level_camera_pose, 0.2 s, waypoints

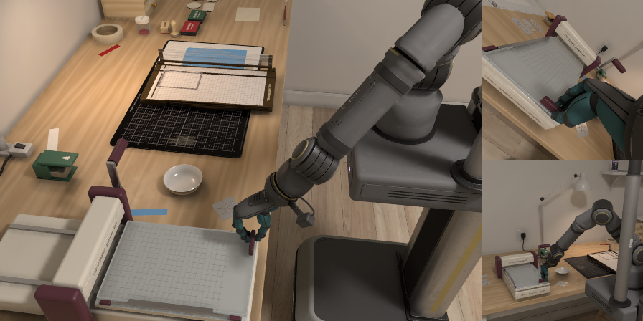R 21 681 520, 2 100 -6, -99 3 12, 6, tips 13 28 104, 18 46 105, 4 46 106. Camera 770, 0 68 73, 100 0 0
R505670380502600494401503512006t500500500i500500500m500500500

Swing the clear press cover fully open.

R505670380503600494401503512000t501514495i499490497m500496497
